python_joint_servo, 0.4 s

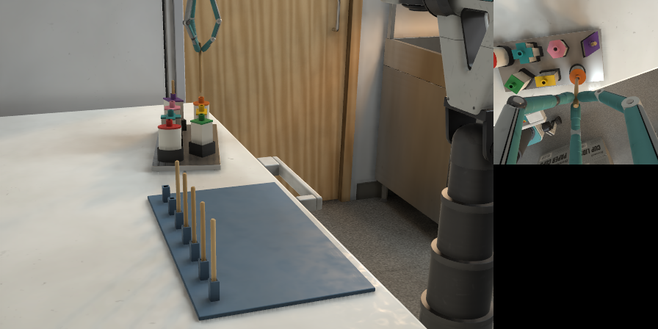R joints 89 89 -72 70 -96 105 -56, 396 -680 1121, 0 0 -100, -81 -59 0, 5, tips 0 -9 200, 8 4 199, -8 4 200. Torso joints 430. Base. Camera 903 1022 1425, -33 -88 -34, -94 35 0
arm.servo_j([1.552, 1.555, -1.262, 1.216, -1.674, 1.833, -0.985])
arm.gripper.move(0.005)
arm.move_thumb(0.000, -0.009, 0.200)
arm.move_index(0.008, 0.004, 0.199)
arm.move_middle(-0.008, 0.004, 0.200)
torso.move(0.430)
base.move(0.000, 0.000, 0.000)

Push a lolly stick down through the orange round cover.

arm.servo_j([1.543, 1.564, -1.267, 1.218, -1.673, 1.817, -0.991])
arm.gripper.move(0.000)
arm.move_thumb(0.000, -0.007, 0.199)
arm.move_index(0.005, 0.003, 0.199)
arm.move_middle(-0.005, 0.003, 0.198)
